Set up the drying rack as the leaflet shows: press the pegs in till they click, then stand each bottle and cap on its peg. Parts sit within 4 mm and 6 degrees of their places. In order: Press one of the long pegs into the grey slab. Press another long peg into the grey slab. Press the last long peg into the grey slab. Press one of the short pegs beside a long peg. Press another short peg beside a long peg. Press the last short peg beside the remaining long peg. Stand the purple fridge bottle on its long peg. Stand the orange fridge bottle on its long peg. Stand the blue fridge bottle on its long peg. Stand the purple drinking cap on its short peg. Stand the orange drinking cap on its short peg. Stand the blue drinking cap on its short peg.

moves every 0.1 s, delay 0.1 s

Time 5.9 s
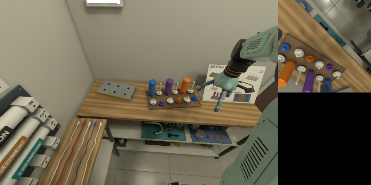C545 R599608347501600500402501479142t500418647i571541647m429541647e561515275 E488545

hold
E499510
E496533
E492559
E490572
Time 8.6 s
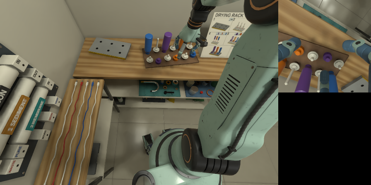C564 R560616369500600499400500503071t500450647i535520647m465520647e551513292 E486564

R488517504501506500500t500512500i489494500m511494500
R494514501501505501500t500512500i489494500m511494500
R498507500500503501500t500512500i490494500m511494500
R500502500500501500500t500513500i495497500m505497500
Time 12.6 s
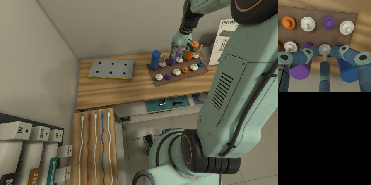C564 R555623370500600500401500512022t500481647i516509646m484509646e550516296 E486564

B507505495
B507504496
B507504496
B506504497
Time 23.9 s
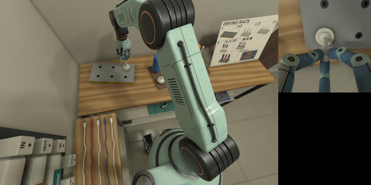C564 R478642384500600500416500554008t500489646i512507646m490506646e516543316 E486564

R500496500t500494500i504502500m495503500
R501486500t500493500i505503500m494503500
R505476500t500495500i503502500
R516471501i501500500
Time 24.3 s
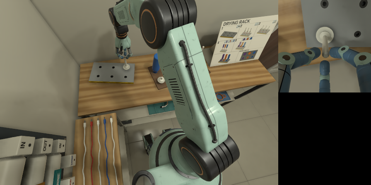C564 R478638384500600500416500554020t500482646i516510646m485509646e516541315 E486564

R528474503500499500500
R541483505500497500500m500500501
R549490507500496500500
R552495507500495500500
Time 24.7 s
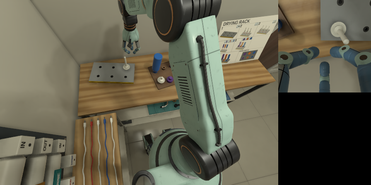C564 R493629386499600500414499551022t500481646i516509646m483510646e523534312 E486564

R552498506500494499500
R552498506500494499500
R551498507500494499500
R552498507500494500500
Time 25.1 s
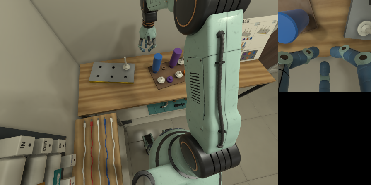C564 R516627389499600500410499543022t500481646i516509646m483510647e533530312 E486564

R552499506500494500500
R552499506500494499500
R552499506500494499500
R552499507500494499500
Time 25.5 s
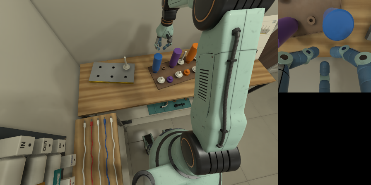C564 R539627391500600500406499535022t500481646i516509646m483510647e543529312 E486564

R552498507500495499500
R551499506500495500500
R552499506500494500500
R552499506500494499500
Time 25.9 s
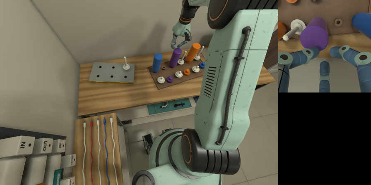C564 R562626394499600500404499526022t500481646i516509646m483510647e552530314 E486564

R546502506501495499500
R534507505501496500500
R521508503500497500500
R510505501
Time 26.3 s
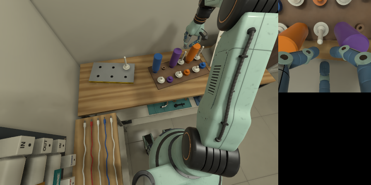C564 R580628396499600500402499519022t500481646i516509646m483510647e561534317 E486564

hold
hold
hold
R499509500
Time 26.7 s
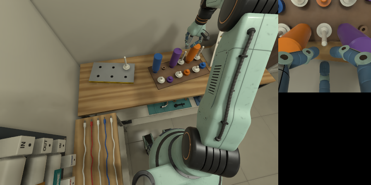C564 R581628396500600500402500518022t500481646i516509646m483510647e562535318 E486564

R499519500
R500524500
R500523500
R500519500
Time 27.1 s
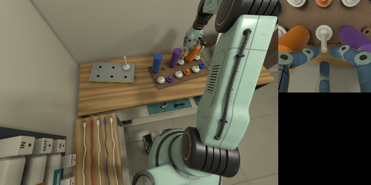C564 R581637396500600500402500518022t500481646i516509646m483510647e563537319 E486564

R500513500
R500506500
hold
hold
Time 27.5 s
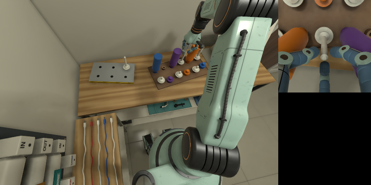C564 R581641396500600500402500518022t500481646i516509646m483510647e563539321 E486564

Rt500504501i497498501m505497500
R500501500
Rt500505500i496498500
Rt500506500i495497500m505497500
Rt500506500i495497500m505497500
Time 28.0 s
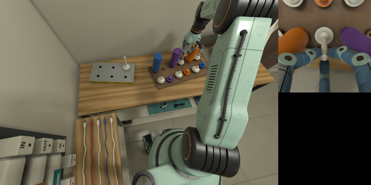C564 R581642396500600500402500518013t500485647i513507647m488507647e563539321 E486564

Rt500505500i495497500m505497500
Rt500506496i492496495m508495495
R500499500t500516490i479488485m521488484
R500491500t500525482i469482473m531482472
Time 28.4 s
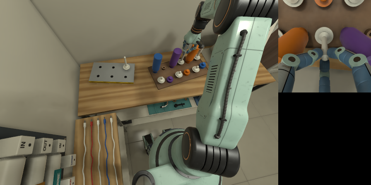C564 R581641396500600500402500518009t500488647i511506647m490506648e563539321 E486564

R500478500t500527481i467482471m533481470
R500464500t500526482m532482471
R499453500t500525483i468482472
R497447499
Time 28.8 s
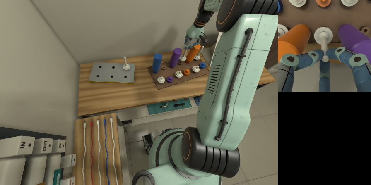C564 R581630396500600500402500518006t500490645i511506646m491505646e562536318 E486564

R495446498
R492446497500501500500
R488448495500502500500
R482457492499503500500
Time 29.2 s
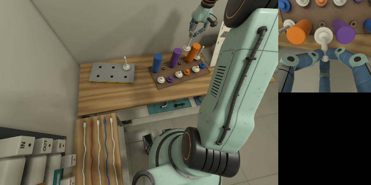C564 R578605395500600501402500520006t500490645i511506646m491505646e560528312 E486564

R476469489499503500500
R467484487500503500500
R458498485500504500500
R451504487499504500500
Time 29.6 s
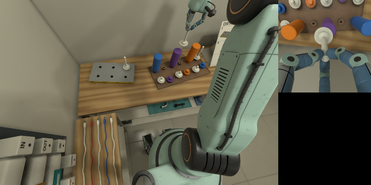C564 R566595390500600501403500524006t500490645i511506646m491505646e555522305 E486564

R448505490499504500500
R446506494500504501500
R446506496500504501500
R446505498500503500500
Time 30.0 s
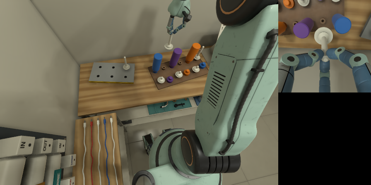C564 R542597386500600501405500531006t500490645i511506646m491505646e547519301 E486564

R446505499500503500500
R445505500500504501500
R445506500500504501500
R446506499500503501500t500524484i467483471
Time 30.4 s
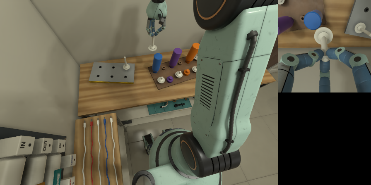C564 R518599386501600501407500536006t500490645i511506646m491505646e538521302 E486564

R445505499500503501500
R445505499500504501500
R445506500500504500500
R446508500500504500500
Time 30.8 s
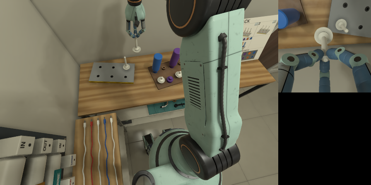C564 R494602386501600501409500541006t500490646i510506646m491505646e528526306 E486564

R446511500500504501500
R449516499500503501500
R450522499500503501500
R456530500500504501500
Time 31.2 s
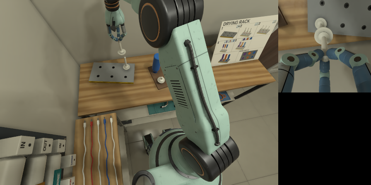C564 R470607386501600500411501546006t500490646i510506646m491505646e516536311 E486564

R461537500500504501500
R470544500501504500500
R479548500501504500500
R488543500
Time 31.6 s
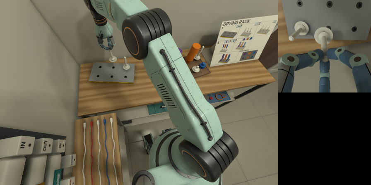C564 R455625386501600500414501552006t500490646i510506646m491505646e505550315 E486564

R496534500
R500519500
hold
R500499500
